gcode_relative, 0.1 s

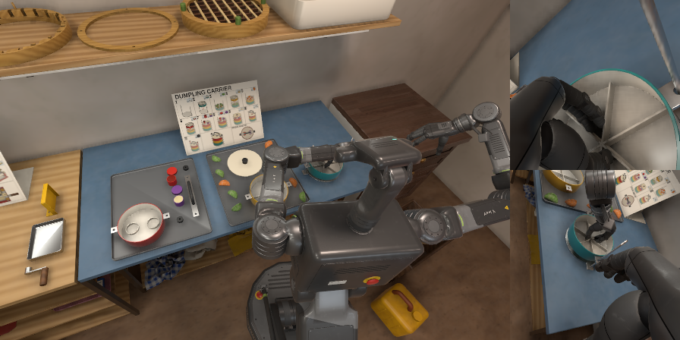R 371 -446 271, 0 0 -100, 34 94 0, 96, tips 15 -12 123, 21 106 124, 4 106 125, -13 107 122, -28 104 102. L 516 -136 45, 2 -2 -100, -97 -22 -1, 25, tips 14 -24 125, 23 -63 126, 6 -65 126, -10 -43 56, -22 -42 51. Base. Camera -262 324 985, 62 -10 -78, -9 -99 5

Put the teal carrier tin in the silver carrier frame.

T2 G91 G1 X0.0 Y0.0 Z-1.6 A0.0 B0.0 C0.0 S10.4
